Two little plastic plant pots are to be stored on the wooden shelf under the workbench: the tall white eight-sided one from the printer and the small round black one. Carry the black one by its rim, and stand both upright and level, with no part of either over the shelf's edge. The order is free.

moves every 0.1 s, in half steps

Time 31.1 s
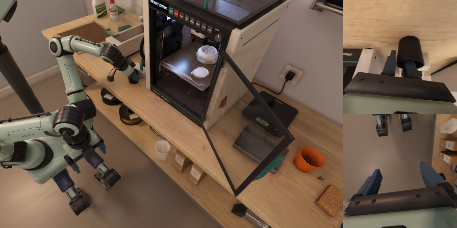C551 R436671329500600500569500572094e365637327 L464681455539585536442493581022e375647466

L500500500500500500495
hold
L500500500500500500495
hold
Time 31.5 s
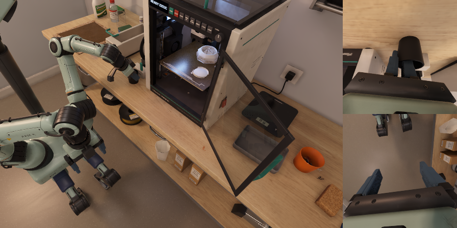C551 R436671329500600500569500572094e365637327 L464681455539585536442493581014e375647466

L500500500500500500496
hold
L500500500500500500496
hold
L500500500500500500505
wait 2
L499482497
L499464490501504498500
L500446468501512498500
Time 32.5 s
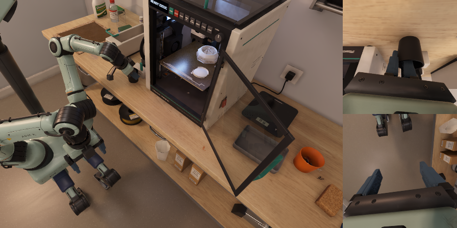C551 R436671329500600500569500572094e365637327 L464677455540584535443493582013e375646466

L502442441500520500500e522490494
L505446405500532500500e534486494
L506454380500540500500e542484495
L505462361500548500500
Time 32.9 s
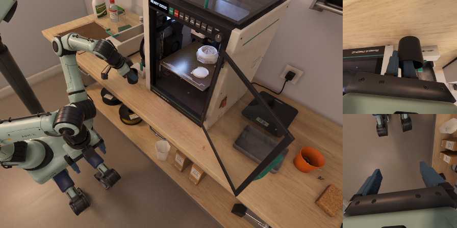C551 R436671329500600500569500572094e365637327 L465669439546584528458493590013e380644465

L505470354500550500500
L506478352500552500500
L506484352500552500500
L507490353500552500500
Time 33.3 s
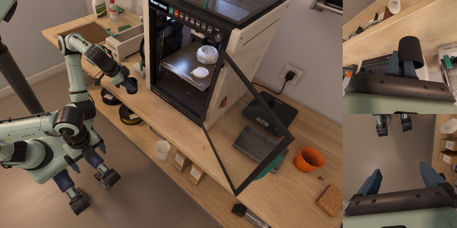C551 R436671329500600500569500572094e365637327 L466665415552584514485492599013e388640462

L510496353497550501500e572478473
L513504352497550501500
L516512351498550499500
L519522353500552500500
